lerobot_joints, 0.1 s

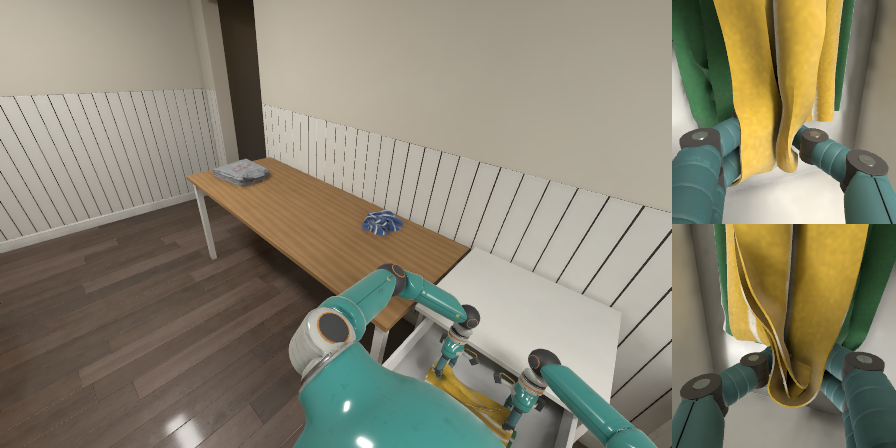R joints 69 28 -71 64 84 -88 42, 453 -108 759, -29 0 -96, 95 9 -29, 1, tips 0 -8 143, 12 8 145, -12 12 146. L joints 82 30 -96 64 -75 73 -139, 453 102 761, -28 -1 -96, -96 8 28, 3, tips 0 9 144, 12 -10 145, -12 -11 145. Torso joints 487. Base. Camera -211 0 1666, 62 58 -52, 70 -71 5
{"right_j1.pos": 68.8, "right_j2.pos": 28.2, "right_j3.pos": -71.0, "right_j4.pos": 63.7, "right_j5.pos": 83.8, "right_j6.pos": -87.5, "right_j7.pos": 41.8, "right_grip.pos": 1, "right_thumb_x.pos": 0.0, "right_thumb_y.pos": -8.2, "right_thumb_z.pos": 143.4, "right_index_x.pos": 11.5, "right_index_y.pos": 8.2, "right_index_z.pos": 145.3, "right_middle_x.pos": -11.5, "right_middle_y.pos": 12.2, "right_middle_z.pos": 145.8, "left_j1.pos": 81.7, "left_j2.pos": 29.8, "left_j3.pos": -95.8, "left_j4.pos": 64.4, "left_j5.pos": -74.6, "left_j6.pos": 72.5, "left_j7.pos": -138.5, "left_grip.pos": 2, "left_thumb_x.pos": 0.0, "left_thumb_y.pos": 9.1, "left_thumb_z.pos": 143.8, "left_index_x.pos": 11.5, "left_index_y.pos": -10.4, "left_index_z.pos": 145.3, "left_middle_x.pos": -11.5, "left_middle_y.pos": -10.9, "left_middle_z.pos": 145.2, "t1.pos": 487.4, "forward.pos": 0.0, "left.pos": 0.0, "turn_left.pos": 0.0}

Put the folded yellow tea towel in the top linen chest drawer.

{"right_j1.pos": 68.9, "right_j2.pos": 26.3, "right_j3.pos": -71.1, "right_j4.pos": 59.3, "right_j5.pos": 83.7, "right_j6.pos": -87.1, "right_j7.pos": 39.3, "right_grip.pos": 0, "right_thumb_x.pos": 0.0, "right_thumb_y.pos": 0.9, "right_thumb_z.pos": 139.2, "right_index_x.pos": 11.5, "right_index_y.pos": 0.6, "right_index_z.pos": 141.4, "right_middle_x.pos": -11.5, "right_middle_y.pos": 3.1, "right_middle_z.pos": 142.4, "left_j1.pos": 80.7, "left_j2.pos": 27.7, "left_j3.pos": -95.5, "left_j4.pos": 59.5, "left_j5.pos": -74.1, "left_j6.pos": 73.3, "left_j7.pos": -141.2, "left_grip.pos": 0, "left_thumb_x.pos": 0.0, "left_thumb_y.pos": -2.2, "left_thumb_z.pos": 138.4, "left_index_x.pos": 11.5, "left_index_y.pos": -2.6, "left_index_z.pos": 141.8, "left_middle_x.pos": -11.5, "left_middle_y.pos": -3.9, "left_middle_z.pos": 142.7, "t1.pos": 487.3, "forward.pos": -0.1, "left.pos": 0.0, "turn_left.pos": 0.0}
